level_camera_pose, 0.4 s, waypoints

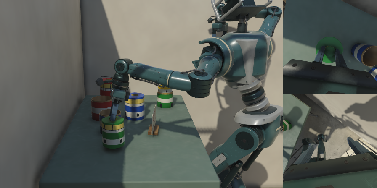R 473 267 2122, 0 100 0, 67 0 74, 110. L -118 458 1321, -24 97 -3, -13 0 99, 33. Base. Camera 602, 0 27 96, 100 0 0
R618567781500600500567500574110 L470614580476597497487500599033 B500500500

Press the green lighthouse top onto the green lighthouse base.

L474596594476597497487500599000
